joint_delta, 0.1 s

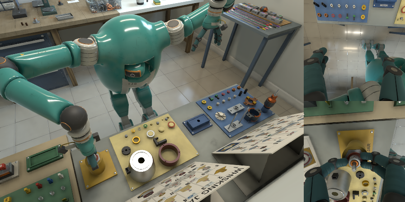R joints 117 93 -92 110 -80 77 40, 487 -346 79, 5 0 -100, -100 -1 -5, 26, tips 0 -22 127, 12 21 131, -12 21 131. L joints 110 116 -38 134 -42 109 -31, 258 314 274, 0 0 -100, 0 -100 0, 126, tips 0 75 145, 12 -74 147, -12 -74 147. Torso joints 387. Base. Camera 849 -295 709, -61 32 -72, 46 89 1

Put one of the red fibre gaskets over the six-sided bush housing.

R500500501500501501500499t500500500i500500499m500500500 L501500501499501501501500 B500500500
